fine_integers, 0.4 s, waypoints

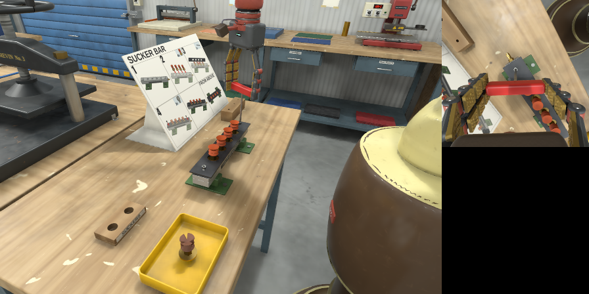R 480 -197 177, 1 -1 -100, -78 63 -1, 88. Camera 368 554 445, 19 -83 -53, -97 -24 2
48048,-19653,17659,-13480,28336,-160,8839

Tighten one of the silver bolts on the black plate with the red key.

48041,-19721,17450,1463,31385,-107,7630
